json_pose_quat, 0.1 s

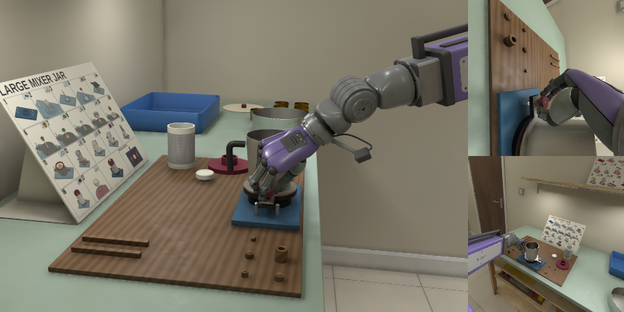R 666 92 79, 28 -42 -86, 82 57 -1, 21, tips 15 31 122, 24 67 122, 6 66 123, -8 28 67, -17 31 58. Base. Camera 707 933 406, 3 -95 -30, -100 -4 2
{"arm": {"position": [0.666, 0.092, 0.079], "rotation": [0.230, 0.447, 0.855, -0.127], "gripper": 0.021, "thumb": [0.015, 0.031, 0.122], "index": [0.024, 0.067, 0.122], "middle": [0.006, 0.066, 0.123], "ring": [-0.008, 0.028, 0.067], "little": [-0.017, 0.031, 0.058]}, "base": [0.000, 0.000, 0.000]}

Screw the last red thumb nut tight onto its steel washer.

{"arm": {"position": [0.668, 0.092, 0.079], "rotation": [0.209, 0.580, 0.770, -0.163], "gripper": 0.006, "thumb": [0.015, 0.045, 0.117], "index": [0.023, 0.060, 0.121], "middle": [0.006, 0.059, 0.120], "ring": [-0.008, 0.028, 0.064]}}
